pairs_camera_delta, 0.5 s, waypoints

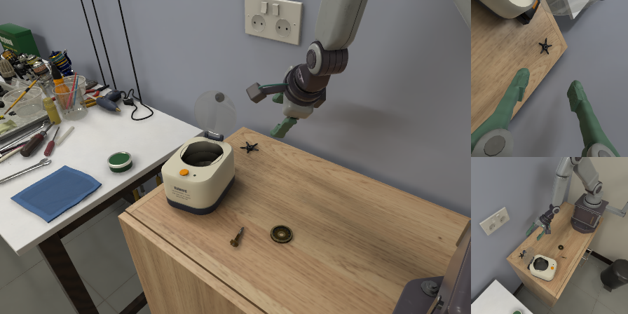R 91 -87 702, -19 27 94, 9 -95 29, 61. Camera 511, -3 -79 -61

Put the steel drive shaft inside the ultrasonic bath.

position x=-58 y=+22 z=-40 rotation rx=+1.5 ry=-14.4 rz=-11.7 grip=-1
